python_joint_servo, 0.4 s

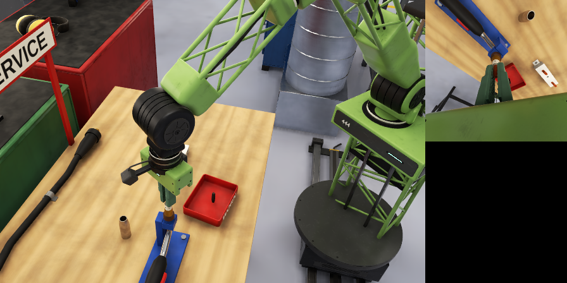R joints -2 41 86 0 53 170, 942 30 168, 0 0 -100, 21 -98 0, 8. Torso joints 631. Camera 1187 523 841, -44 -61 -66, -83 56 4
arm.servo_j([-0.034, 0.718, 1.503, 0.000, 0.922, 2.967])
arm.gripper.move(0.008)
torso.move(0.631)

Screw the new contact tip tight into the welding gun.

arm.servo_j([-0.035, 0.718, 1.501, -0.001, 0.922, 2.357])
arm.gripper.move(0.019)
